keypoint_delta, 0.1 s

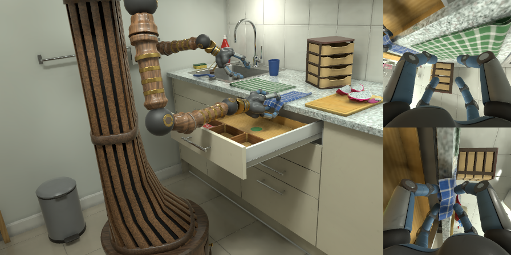R 370 511 1603, 84 17 52, 47 -70 -53, 58, tips 0 -41 176, 37 0 175, 0 37 175, -37 0 175. L 264 394 1891, 77 64 -5, -46 61 65, 72, tips 0 46 179, 46 0 179, 0 -46 179, -46 0 179. Base. Camera 1413, -3 35 93, 100 8 0

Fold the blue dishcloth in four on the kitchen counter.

R498498499525462471474537528t500523491i469500485m500469485r531500485 L500500500498503503502497497t500500500i500500500m500500500r500500500
